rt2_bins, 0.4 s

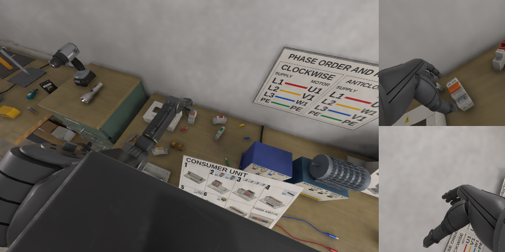R 449 -382 1521, 85 52 8, 53 -84 -15, 81, tips 13 -10 103, 18 89 104, 3 89 105, -11 90 102, -24 88 86. L 594 217 900, 11 -15 -98, -99 -9 -9, 41, tips 13 -3 104, 13 -76 105, 5 -37 62, -8 -33 55, -18 -33 50. Base. Head 22 58. Camera 117 24 1546, 49 20 -85, 38 -93 0

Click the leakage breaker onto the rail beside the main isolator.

0 128 128 128 128 128 128 0 128 128 128 128 128 128 128 128 128 128 128 128 128 128 128 132 126 114 124 133 128 126 128 128 128 128 128 128 128 128 128 128 128 128 128 128 128 128 128 128 128 128
